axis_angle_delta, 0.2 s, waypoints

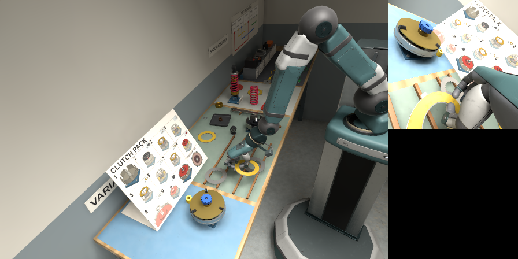R 365 -350 70, 4 -3 -100, 62 -78 5, 5, tips 18 32 107, 18 60 108, 6 44 69. Base. Camera 947 62 809, -55 -60 -59, -66 74 -13

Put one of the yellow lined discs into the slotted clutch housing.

position: -5.2 -2.3 1.2; rotation: 0.05 -0.13 -0.99 8.4; gripper: 0.1; thumb: 0.0 0.2 -0.1; index: 0.1 -0.4 -0.2; middle: 0.0 0.0 0.0
base: 0.0 0.0 0.0
